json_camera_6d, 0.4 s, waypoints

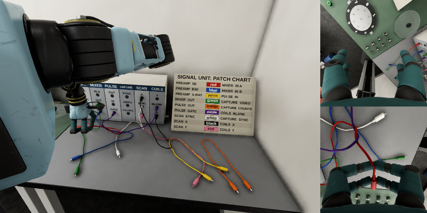R -295 100 654, 1 87 50, 1 50 -87, 0, tips 19 -5 107, 19 7 107, -19 11 107, -19 -11 107. L -666 -139 549, -2 88 48, 69 -33 65, 112, tips 19 66 131, 19 -66 131, -19 -66 131, -19 66 131. Base. Camera 520, 3 -88 -48
{"right": {"position": [-0.295, 0.100, 0.654], "rotation": [1.000, -0.015, 0.002, 0.009, 0.496, -0.868], "gripper": 0.000, "thumb": [0.019, -0.005, 0.107], "index": [0.019, 0.007, 0.107], "middle": [-0.019, 0.011, 0.107], "ring": [-0.019, -0.011, 0.107]}, "left": {"position": [-0.666, -0.139, 0.549], "rotation": [-0.727, -0.343, 0.595, 0.686, -0.333, 0.646], "gripper": 0.112, "thumb": [0.019, 0.066, 0.131], "index": [0.019, -0.066, 0.131], "middle": [-0.019, -0.066, 0.131], "ring": [-0.019, 0.066, 0.131]}, "base": [0.000, 0.000, 0.000]}

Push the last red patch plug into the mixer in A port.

{"right": {"position": [-0.320, 0.050, 0.680], "rotation": [0.699, 0.345, -0.626, -0.715, 0.336, -0.613], "gripper": 0.000, "thumb": [0.019, 0.005, 0.099], "index": [0.019, -0.009, 0.094], "middle": [-0.019, -0.003, 0.096], "ring": [-0.019, 0.003, 0.096]}, "left": {"position": [-0.665, -0.139, 0.548], "rotation": [-0.727, -0.343, 0.595, 0.686, -0.333, 0.646], "gripper": 0.112, "thumb": [0.019, 0.066, 0.131], "index": [0.019, -0.066, 0.131], "middle": [-0.019, -0.066, 0.131], "ring": [-0.019, 0.066, 0.131]}, "base": [0.000, 0.000, 0.000]}
